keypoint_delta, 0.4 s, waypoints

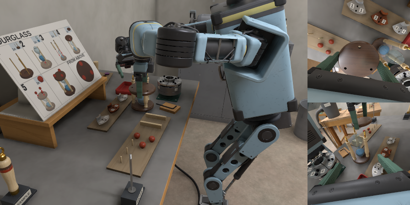R -97 428 1113, 36 47 -80, -91 0 -41, 110. L -44 405 881, -1 100 1, 13 0 99, 108. Base. Camera 559, 0 47 88, 100 -1 0

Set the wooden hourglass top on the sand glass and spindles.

R500500500 L448463532512499487492499511 B500500500
